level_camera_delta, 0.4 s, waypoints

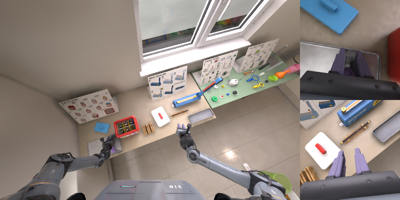R 260 866 107, 11 77 63, 99 0 -17, 26. L -386 1049 14, -19 79 58, 95 0 31, 26. Base. Head 0 69. Camera 1074, 0 93 36, 100 0 0

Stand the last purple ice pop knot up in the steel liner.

R500500500500500500500 L499502502499500500496 B500500500
